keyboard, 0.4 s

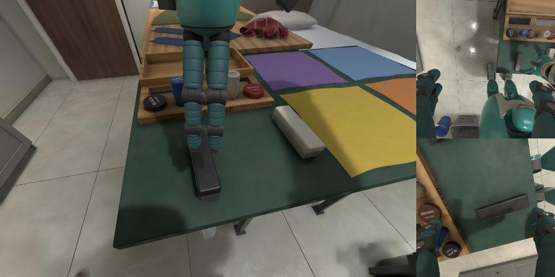R 1 130 190, 0 100 1, -6 1 -100, 126, tips 0 -75 146, 12 74 146, -12 74 147. L -238 -213 168, 0 100 0, 98 0 21, 126, tips 0 75 145, 12 -74 147, -12 -74 147. Base. Head -12 48. Camera 1042, 0 74 67, 100 0 0

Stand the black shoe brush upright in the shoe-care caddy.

R> a9 f4 s26 q12
